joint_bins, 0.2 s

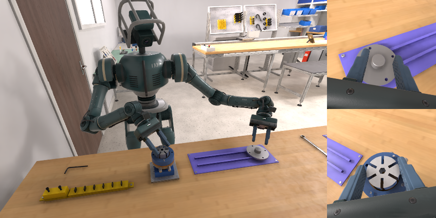R joints 47 17 -51 108 -149 72 24, 525 40 137, 60 50 -62, 64 -77 0, 55. L joints 8 46 27 77 -94 79 -62, 490 512 76, 68 -47 -56, -58 -82 -1, 42. Torso joints 403. Base. Camera 1036 -2 604, -87 10 -48, 13 99 -4

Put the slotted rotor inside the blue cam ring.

127 128 127 126 129 125 126 105 128 128 128 128 128 128 128 97 128 128 128 128
